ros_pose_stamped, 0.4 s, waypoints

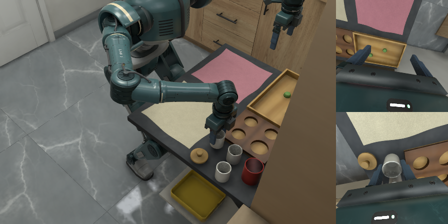R 506 -203 58, -1 -1 -100, 1 100 -1, 47. L 464 213 223, 0 0 -100, 0 100 0, 110. Base. Camera 889 -865 1001, -46 49 -74, 73 68 0
right_pose: {position: {x: 0.5065, y: -0.2034, z: 0.0584}, orientation: {x: -0.004, y: -1.000, z: 0.004, w: 0.004}}
right_gripper: {position: 0.0472}
left_pose: {position: {x: 0.4643, y: 0.2127, z: 0.2227}, orientation: {x: 0.000, y: -1.000, z: 0.000, w: 0.000}}
left_gripper: {position: 0.1100}
base: {forward: 0.0000, left: 0.0000, turn_left: 0.000}

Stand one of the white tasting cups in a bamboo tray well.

right_pose: {position: {x: 0.5178, y: -0.1393, z: 0.0939}, orientation: {x: -0.004, y: -1.000, z: 0.004, w: 0.004}}
right_gripper: {position: 0.0406}
left_pose: {position: {x: 0.4638, y: 0.2125, z: 0.2230}, orientation: {x: 0.000, y: -1.000, z: 0.000, w: 0.000}}
base: {forward: -0.0002, left: -0.0002, turn_left: 0.000}
